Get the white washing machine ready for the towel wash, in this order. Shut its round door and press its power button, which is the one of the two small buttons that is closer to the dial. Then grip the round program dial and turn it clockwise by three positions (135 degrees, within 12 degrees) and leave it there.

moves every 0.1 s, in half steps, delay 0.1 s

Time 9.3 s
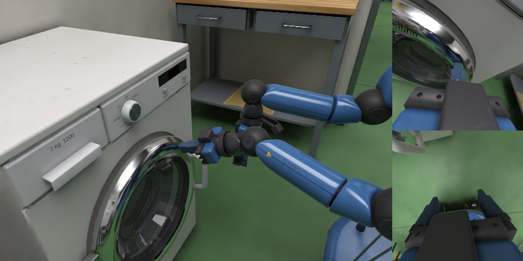C534 R537656439500600500548500588094e615601421 L483630420420539545538476589000e585607335

L472498518501500502500
L469498519
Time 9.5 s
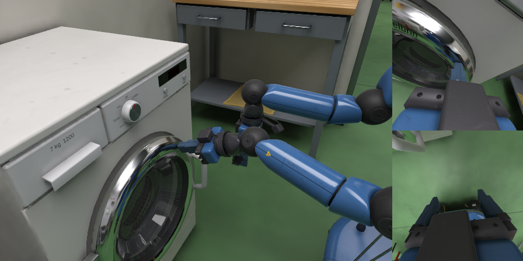C534 R537655439500600500548500588094e615601421 L483630420419538544538476590000e584607336

L469498519
L469498519
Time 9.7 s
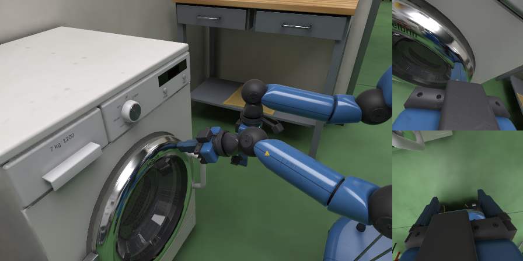C534 R537655439500600500548500588094e614601421 L482630421419538545538476589000e584606337

L469498519
L470498519
